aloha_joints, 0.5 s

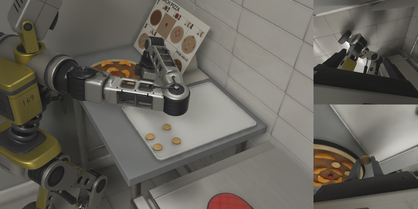R joints 84 74 -77 123 107 -95 -81, 320 -262 925, -17 18 -97, -75 -67 1, 31. L joints -23 17 -11 132 26 -103 60, 212 164 682, -6 -23 -97, 59 -79 16, 110. Torso joints 344. Base. Camera -603 -869 1722, 68 39 -62, 52 -85 4
[-0.402, 0.302, -0.195, 2.304, 0.447, -1.800, 1.040, 1.00, 1.474, 1.284, -1.352, 2.144, 1.862, -1.663, -1.414, 0.28, 0.344, 0.000, 0.000, 0.000]

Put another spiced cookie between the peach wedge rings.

[-0.401, 0.302, -0.194, 2.306, 0.449, -1.802, 1.041, 1.00, 1.496, 0.784, -1.388, 1.698, 1.769, -1.645, -1.308, 0.24, 0.343, 0.000, 0.000, 0.000]
